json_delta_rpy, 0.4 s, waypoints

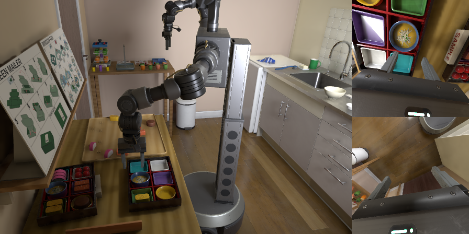R 364 -482 348, 0 0 -100, 0 100 0, 110. L 349 666 82, 0 0 -100, 97 25 0, 62. Base. Camera 78 1567 753, 9 -90 -43, -99 -11 2

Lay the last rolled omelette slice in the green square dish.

{"right": {"position": {"x": 0.2, "y": -0.4, "z": -0.1}}, "left": {"position": {"x": 71.2, "y": -143.4, "z": 2.1}, "rotation": {"roll": -0.2, "pitch": 0.1, "yaw": -4.2}}}
